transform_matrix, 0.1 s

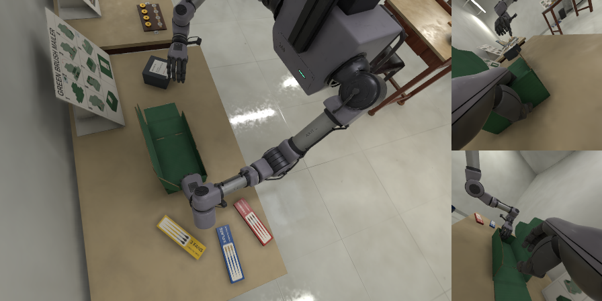R 377 -249 943, 30 57 -77, 35 68 64, 30, tips 15 25 125, 22 69 126, 5 69 126, -13 69 121, -33 70 110. L 500 159 803, -3 -21 -98, 17 96 -21, 3, tips 15 -42 121, 22 -60 125, 5 -60 125, -12 -61 120, -31 -62 109. Base. Camera 633 358 1718, -32 -28 -91, -87 46 17
right matrix: -0.888 0.353 0.296 0.377 0.461 0.679 0.572 -0.249 0.001 0.644 -0.765 0.943; gripper: 0.030; thumb: 0.015 0.025 0.125; index: 0.022 0.069 0.126; middle: 0.005 0.069 0.126; ring: -0.013 0.069 0.121; little: -0.033 0.070 0.110
left matrix: -0.985 0.172 -0.029 0.500 0.174 0.962 -0.209 0.159 -0.008 -0.211 -0.977 0.803; gripper: 0.003; thumb: 0.015 -0.042 0.121; index: 0.022 -0.060 0.125; middle: 0.005 -0.060 0.125; ring: -0.012 -0.061 0.120; little: -0.031 -0.062 0.109
base: 0.000 0.000 0.000

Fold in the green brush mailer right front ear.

right matrix: -0.888 0.353 0.295 0.377 0.460 0.679 0.572 -0.249 0.002 0.644 -0.765 0.943; index: 0.023 0.069 0.126; middle: 0.005 0.069 0.125; ring: -0.013 0.069 0.122; little: -0.033 0.071 0.110
left matrix: -0.988 0.153 -0.031 0.500 0.156 0.965 -0.211 0.156 -0.002 -0.214 -0.977 0.801; gripper: 0.000; thumb: 0.019 -0.067 0.108; index: 0.021 -0.042 0.118; middle: 0.005 -0.050 0.121; little: -0.032 -0.061 0.109
base: -0.003 0.009 -0.012
